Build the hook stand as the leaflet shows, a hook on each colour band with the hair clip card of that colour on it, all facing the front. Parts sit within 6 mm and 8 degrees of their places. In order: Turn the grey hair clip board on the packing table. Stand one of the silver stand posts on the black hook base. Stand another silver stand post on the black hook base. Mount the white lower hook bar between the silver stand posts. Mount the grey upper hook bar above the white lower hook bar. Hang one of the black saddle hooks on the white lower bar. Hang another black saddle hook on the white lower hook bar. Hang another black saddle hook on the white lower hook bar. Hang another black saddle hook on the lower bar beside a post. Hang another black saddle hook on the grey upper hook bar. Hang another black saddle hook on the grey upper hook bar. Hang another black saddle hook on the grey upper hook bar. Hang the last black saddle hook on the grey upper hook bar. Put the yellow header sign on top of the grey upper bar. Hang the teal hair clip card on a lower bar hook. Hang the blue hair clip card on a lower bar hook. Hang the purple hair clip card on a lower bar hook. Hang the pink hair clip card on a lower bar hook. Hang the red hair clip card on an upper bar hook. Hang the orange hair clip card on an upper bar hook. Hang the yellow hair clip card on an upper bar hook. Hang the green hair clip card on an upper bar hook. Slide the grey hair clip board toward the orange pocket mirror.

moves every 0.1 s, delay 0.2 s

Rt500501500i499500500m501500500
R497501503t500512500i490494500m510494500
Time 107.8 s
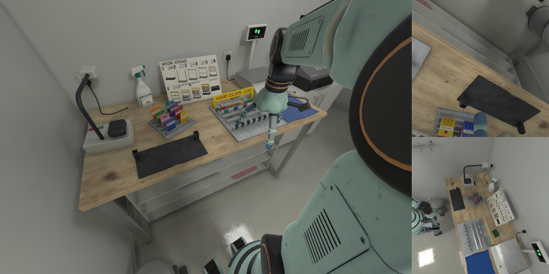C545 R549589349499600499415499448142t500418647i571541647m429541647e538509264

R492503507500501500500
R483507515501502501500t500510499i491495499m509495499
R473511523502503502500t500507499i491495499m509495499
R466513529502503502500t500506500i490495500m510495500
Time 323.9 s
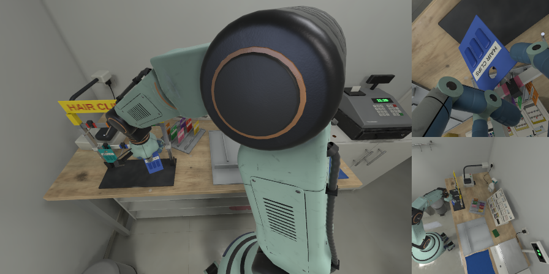C545 R445620338492597522463477590059t500528603i536521647m464521647e516516284

R451513498512513506500
R452513499512513506500
R458512499510512505500
R464510499509510504500
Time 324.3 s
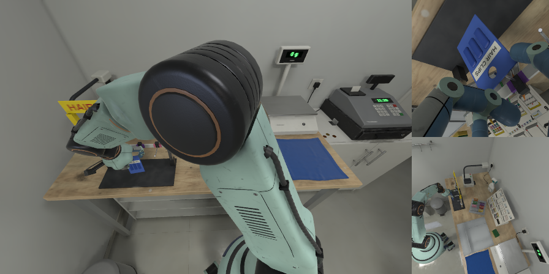C545 R422626337493591541485458590059t500528603i536521647m464521647e497525285

R475507500507506503500
R486504500504503503500
R494502500502502502500
hold
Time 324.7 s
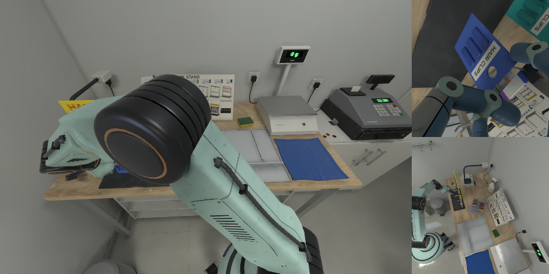C545 R410629337494586551497449586059t500528603i536521647m464521647e487532284

hold
R500500502
R500500505500500501500
R500501509500500503500
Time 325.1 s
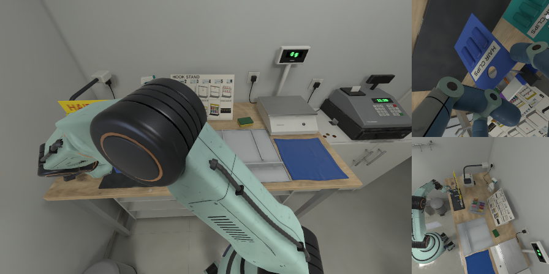C545 R409629337494585552498448586059t500528603i536521647m464521647e486532284

R501501511501500504500
R500502512501500504500
R500502513500500504500
R500502514500500504500
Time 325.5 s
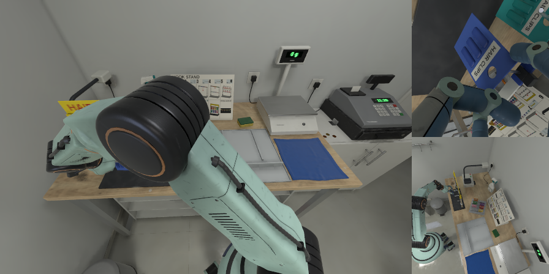C545 R409630342490585552501448585059t500528603i536521647m464521647e487532286

R500502516500500504500
R500501517500500503500
R500499516500500502500
R500499512500500502500
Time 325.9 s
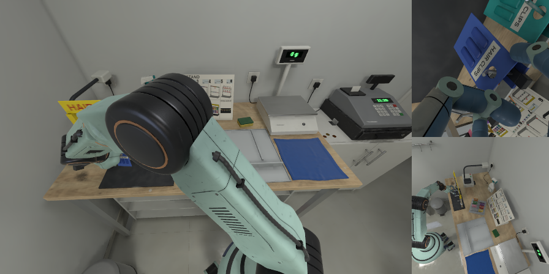C545 R409631348486584552503448585059t500528603i536521647m464521647e488532288

R501500508
hold
R500500501
hold
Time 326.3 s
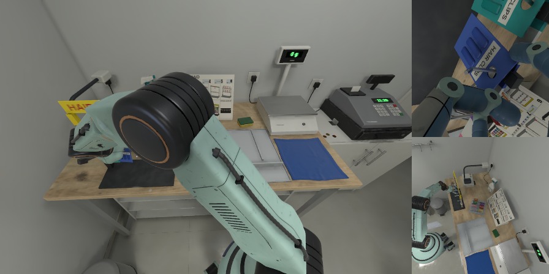C545 R409631352484584552505448585059t500528603i536521647m464521647e488533291

hold
Ri503502500m496502500
Ri504502500
hold
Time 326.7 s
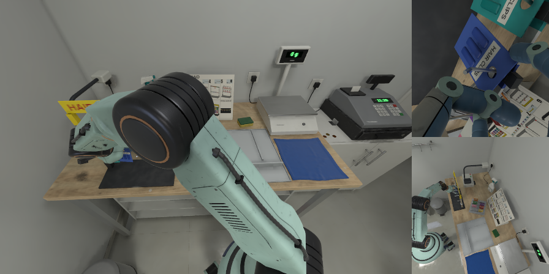C545 R409631352484584552505448585059t500528603i536521647m463521647e489533291

Rt500500499i503502500m496502500
hold
Ri501501500m498502500
hold
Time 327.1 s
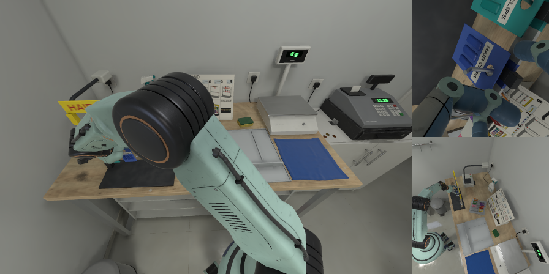C545 R409631352484584552505448585065t500528602i540523647m459523647e489533291

Rt500500501
hold
hold
Rt500500499
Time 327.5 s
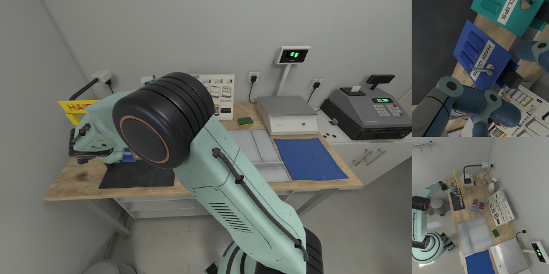C545 R409631352484584552505448585067t500528602i540523647m458524647e489533291

Rt500500499
hold
R500499500t500500501
R500496498
R502492496
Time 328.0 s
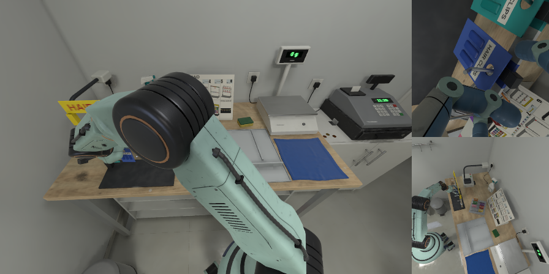C545 R409631352484584552505448585067t500528602i540523647m458524647e489533291

R504487493500499500500
R509483490499498499500
R521485488497497497500
R533490486494495496500
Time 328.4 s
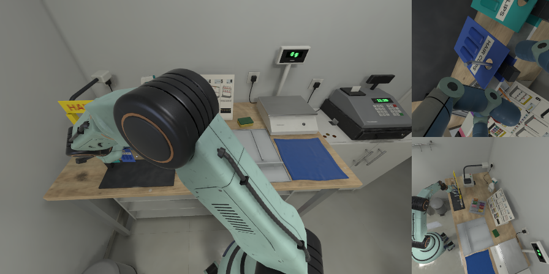C545 R410626350483584552504448585067t500528603i540523647m458524647e492529288

R543495485493493495500
R550497486492491494500
R553499490492490494500
R551501495493490494500
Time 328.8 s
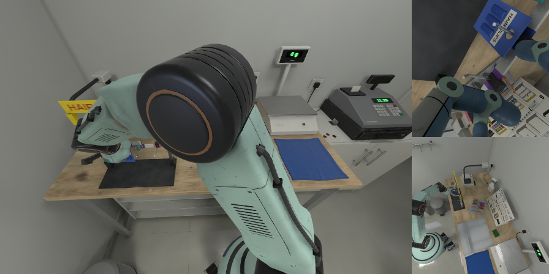C545 R423622345484588545495454589067t500529603i540523647m458524647e502522286

R550502502494489495500
R550502510495488496500
R550502517496488497500
R549504522498487498500
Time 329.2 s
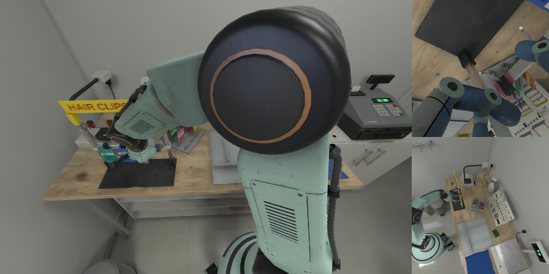C545 R449623343484593532475465590067t500529603i540523647m458524647e520514282

R546505526499486498500
R543505529499486499500
R536506533500487500500
R528507537502487500500
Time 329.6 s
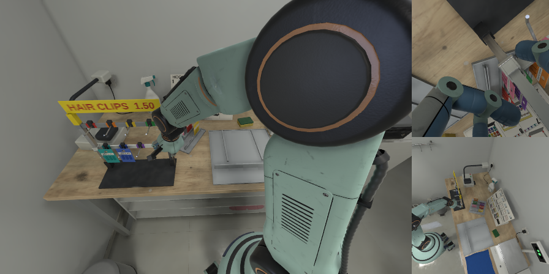C545 R467624351480595526459468585067t500529603i540523647m458524647e526513283

R518508541503488501500
R510509544504489502500
R501510548505489503500
R495511552506489504500
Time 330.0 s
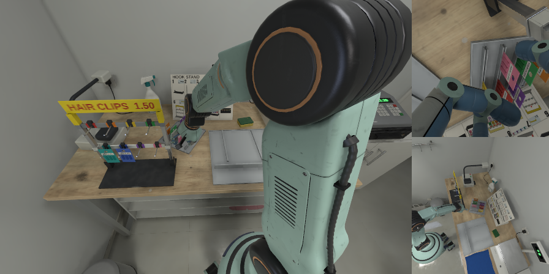C545 R479627367474594523444466576067t500529603i540523647m458524647e527515291

R492512552506490505500
R491512553507490505500
R490511553507490505500
R490511553506490505500
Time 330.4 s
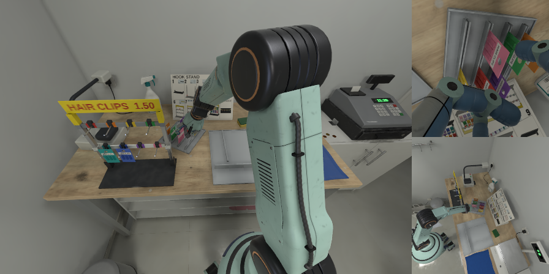C545 R478632389464590524435458563067t500528603i540523647m458524647e525523308

R490512553506490505500
R491512552507491505500
R491510545506492505500
R492508539505492504500
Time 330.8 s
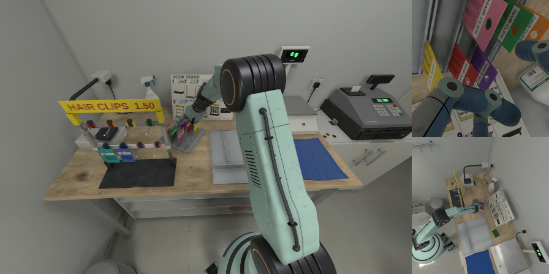C545 R474637413454585525430448549067t500529603i540523647m458524647e523538325

R494506528504494503500
R496504515
R498501506502499501500
hold
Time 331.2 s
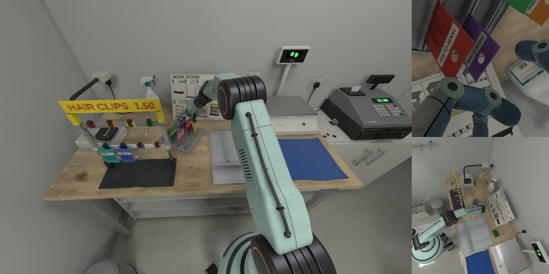C545 R471641430447581525428441537067t500528603i540523647m458524647e523553337

hold
hold
hold
hold
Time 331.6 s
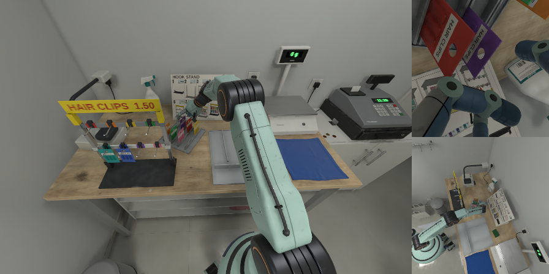C545 R470641432446580526428440535067t500529603i540523647m458524647e523554338

R499500500
hold
hold
R500501500
R499503500
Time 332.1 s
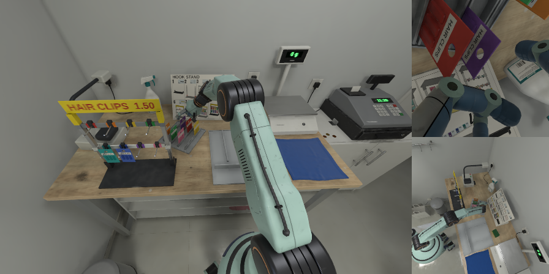C545 R470641432446580526428440535067t500529603i540523647m458524647e523554338

R499507500
R499512500500501500500
R500516500t500500499
R500514500
